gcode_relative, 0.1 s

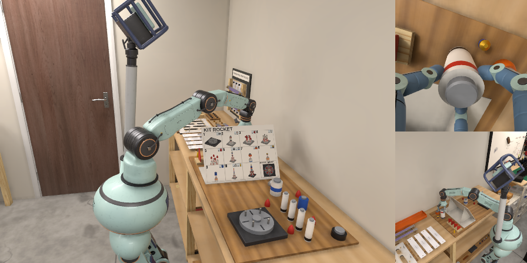R 613 329 982, 2 9 -100, 98 -22 0, 47, tips 0 -32 146, 27 16 146, -26 15 146. Base. Camera -27 -1072 1595, 23 91 -34, 97 -23 2

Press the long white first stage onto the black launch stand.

G91 G1 X0.7 Y2.0 Z15.2 A1.1 B-0.5 C0.7 S31.6
